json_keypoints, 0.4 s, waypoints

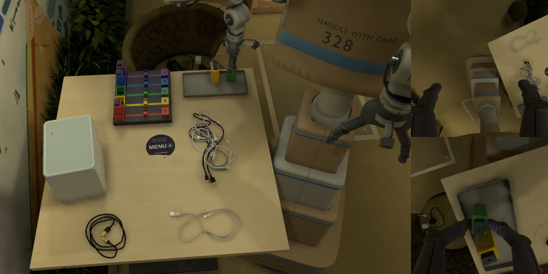R -173 -368 73, 0 0 -100, 100 6 0, 21, tips 0 -19 145, 0 18 146. L 345 36 456, 0 0 -100, 0 -100 0, 126, tips 0 75 146, 0 -74 147. Base. Camera 868 -156 1124, -55 -16 -82, -30 95 1
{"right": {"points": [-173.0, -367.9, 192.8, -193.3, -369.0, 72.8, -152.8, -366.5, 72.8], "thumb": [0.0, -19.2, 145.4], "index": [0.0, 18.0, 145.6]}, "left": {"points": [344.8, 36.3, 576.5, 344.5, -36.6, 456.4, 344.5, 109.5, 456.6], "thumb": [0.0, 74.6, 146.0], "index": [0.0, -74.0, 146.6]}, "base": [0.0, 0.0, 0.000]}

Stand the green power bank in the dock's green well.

{"right": {"points": [-173.3, -368.5, 234.2, -186.1, -369.2, 114.2, -160.6, -367.5, 114.2], "thumb": [0.0, -3.2, 139.4], "index": [0.0, -4.0, 136.6]}, "left": {"points": [344.7, 36.5, 576.4, 344.6, -36.5, 456.4, 344.6, 109.6, 456.5]}}
